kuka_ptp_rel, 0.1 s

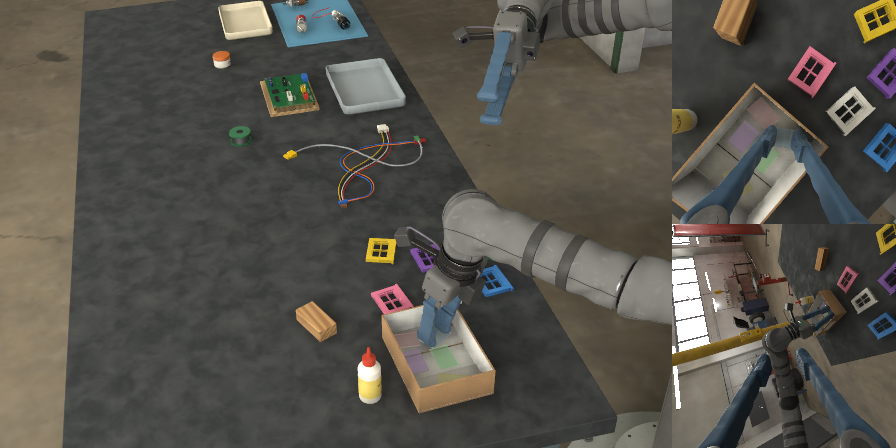R joints 57 45 -43 129 -127 62 -90, 511 -16 1167, 46 81 -35, -22 -28 -93, 40. L joints 69 35 -73 82 -134 94 -34, 638 170 875, 16 -19 -97, -77 -64 0, 23. Camera 888 1160 1852, -8 -80 -60, -99 14 -5

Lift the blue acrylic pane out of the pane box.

L: PTP_REL {A1 -0.27, A2 0.08, A3 0.22, A4 0.74, A5 -1.50, A6 0.46, A7 4.41}
